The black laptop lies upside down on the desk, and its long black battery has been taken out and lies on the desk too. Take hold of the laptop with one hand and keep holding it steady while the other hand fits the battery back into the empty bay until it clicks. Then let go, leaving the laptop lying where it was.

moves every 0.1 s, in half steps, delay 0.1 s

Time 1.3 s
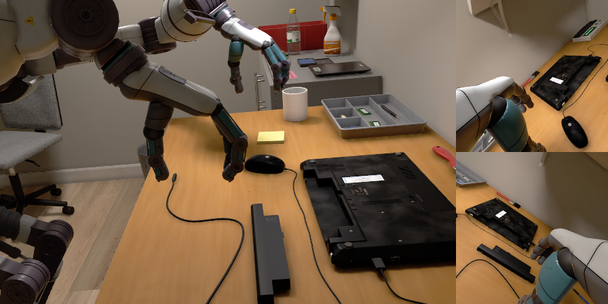C523 R480568400498600500600502498080t522509653i530610655m506609654e345508362 L514567514507600494409509539080t522492653i530392655m506391654e435545629

R557544521t500505500i500498500m500497500 L586540438494530490500t500493500i500503500m500503500e522536440
R556546519501500497500t500499500i500499500m500499500 L586544438494530490500t499499500i500499500m500501500e521536435
R554552519t500501500i500501500 L586548441492532491500t500495500i500503500m500502500e519538432
R553552517t500498500i500498500 L583552440491532489500t500503500i500500499
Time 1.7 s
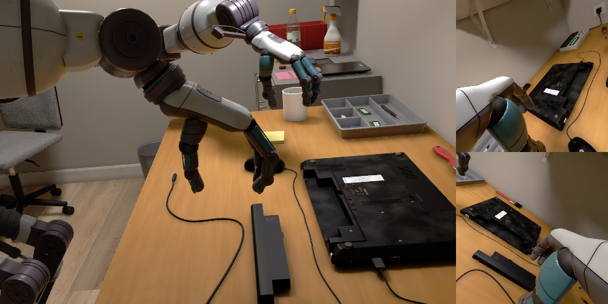C523 R491577404498600500600502498077t522511653i530609655m506607655e357502367 L531575502511599488419516557075t522488653i530393655m506393654e440551616

R548556517501500497500 L579554445493534488500i500501500
R544558515 L574560448493536488500i500499500
R539560514t500499500 L566560455493536488500
R534558510501500497500 L556560461493534488500
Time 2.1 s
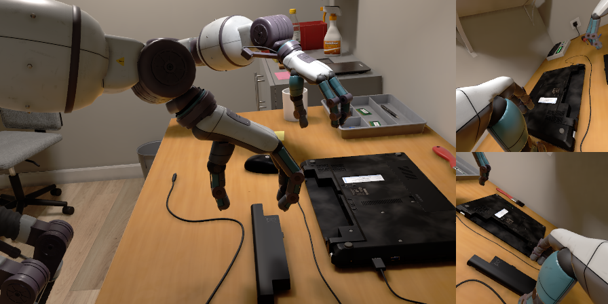C523 R502590408499600500600501498077t521510653i530607655m506607655e371501373 L548587490513597480439524576076t522490653i530394655m506394654e444561595

R524550509 L540550473494528490500
R515538505 L525536483496520493500
R507522503 L512520493497512495500
hold
